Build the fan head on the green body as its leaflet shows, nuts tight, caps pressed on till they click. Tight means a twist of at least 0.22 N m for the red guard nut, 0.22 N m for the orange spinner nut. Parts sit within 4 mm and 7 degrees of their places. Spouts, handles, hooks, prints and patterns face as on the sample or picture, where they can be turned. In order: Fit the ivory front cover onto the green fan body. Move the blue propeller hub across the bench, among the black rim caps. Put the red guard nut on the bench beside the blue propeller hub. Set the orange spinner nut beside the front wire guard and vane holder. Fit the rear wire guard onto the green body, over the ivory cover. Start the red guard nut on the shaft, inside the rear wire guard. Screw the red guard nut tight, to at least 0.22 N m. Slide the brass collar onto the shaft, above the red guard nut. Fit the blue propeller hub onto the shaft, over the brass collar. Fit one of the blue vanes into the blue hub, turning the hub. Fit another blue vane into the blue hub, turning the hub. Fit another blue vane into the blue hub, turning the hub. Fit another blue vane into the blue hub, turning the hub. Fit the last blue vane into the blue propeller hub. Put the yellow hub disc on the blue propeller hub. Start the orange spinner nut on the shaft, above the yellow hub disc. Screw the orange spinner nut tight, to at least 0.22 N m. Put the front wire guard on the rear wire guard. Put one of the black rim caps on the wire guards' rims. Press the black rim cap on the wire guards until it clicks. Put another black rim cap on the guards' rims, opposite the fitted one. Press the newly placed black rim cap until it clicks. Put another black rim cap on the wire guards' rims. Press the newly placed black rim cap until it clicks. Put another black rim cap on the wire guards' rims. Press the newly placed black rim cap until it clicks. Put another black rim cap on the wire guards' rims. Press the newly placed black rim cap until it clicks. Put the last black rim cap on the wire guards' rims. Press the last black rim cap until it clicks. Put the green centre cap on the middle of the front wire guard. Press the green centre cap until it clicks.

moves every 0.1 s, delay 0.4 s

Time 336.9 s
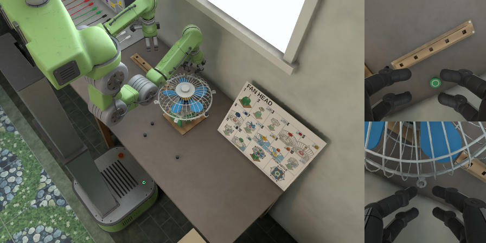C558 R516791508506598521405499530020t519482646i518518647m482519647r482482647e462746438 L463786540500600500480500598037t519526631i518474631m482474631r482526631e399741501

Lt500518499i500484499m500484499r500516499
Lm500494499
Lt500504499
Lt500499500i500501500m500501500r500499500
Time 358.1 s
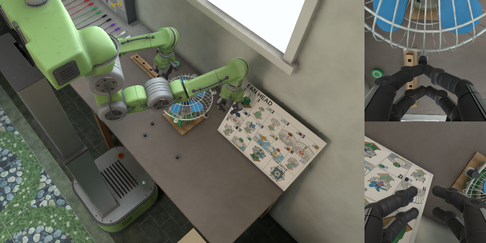C558 R553786446500600501405500530020t519482646i518518647m482519647r482482647e480734424 L479790500488598513427500432000t518503646i518492647m482496647r482507647e410736488

Lt500498499i500506497m500504498r500496498
hold
L499500500t500498498i500506497r500496498
hold
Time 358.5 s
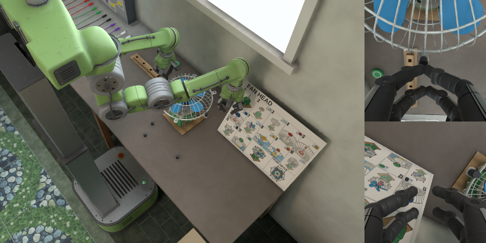C558 R553786446500600501405500530020t519482646i518518647m482519647r482482647e480734424 L480790500487598513427500432000t518504646i518492647m482496647r482507647e410736488

L499494501t500499499i500504498m500502498r500498498
L498482501t500507500i500496499m500494499r500504499
L498474508499504499500t500515500i500487500m500485500r500512500
L498473519498511499500t500516500i500485500m500484501r500514501
L498482533498519500500i500489501r500510501
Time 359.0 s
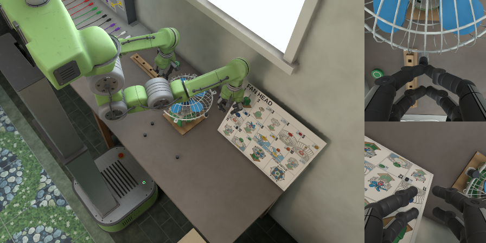C558 R553786446500600501405500530020t519482646i518518647m482519647r482482647e480734424 L480789500487598513427499432000t518505646i518493647m482495646r482508646e411735488

L499494545498527499500t500504500i500495500
L499506551498532499500r500501500
L499513552498534499500t500499501
L499518551499534498500t500499500
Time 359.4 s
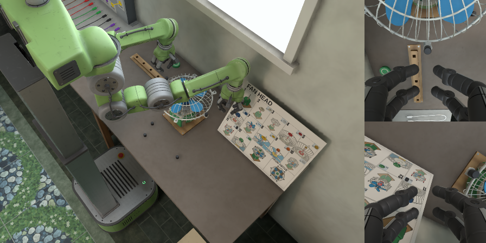C558 R553786446500600501405500530020t519482646i518518647m482519647r482482647e480734424 L480780507490599512418499443026t518522646i518479647m482480647r482521647e410732491

L499520550500535498500t500499500i500501500m500501500r500499500
L499523549501535498500
L499524549502534498500
L499527549502533498500
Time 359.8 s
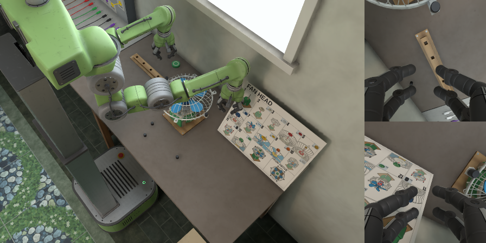C558 R553786446500600501405500530020t519482646i518518647m482519647r482482647e480734424 L480785528497599512401499486028t518522647i518478647m482478647r482522647e410740498

L500529549503532498500
L501532547503531498500
L502536546504529498500
L502541542504524498500
